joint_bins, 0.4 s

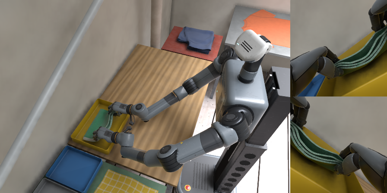R joints 35 5 -45 51 -50 -46 96, 728 -27 57, 55 -8 -83, 82 -13 56, 6, tips 16 36 124, 24 58 126, 6 58 125, -13 53 121. L joints 59 42 -98 59 -41 -30 144, 753 151 62, 56 -8 -82, -82 12 -57, 6, tips 17 -35 124, 24 -58 126, 6 -57 126, -13 -49 121. Torso joints 711. Base. Camera 335 795 1234, 14 -65 -75, -98 -20 0

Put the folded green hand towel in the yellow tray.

124 126 128 130 128 124 126 0 128 128 128 128 128 128 128 128 128 128 128 128 126 130 129 129 122 132 132 0 128 128 128 128 128 128 128 128 128 128 128 128 128 128 128 128
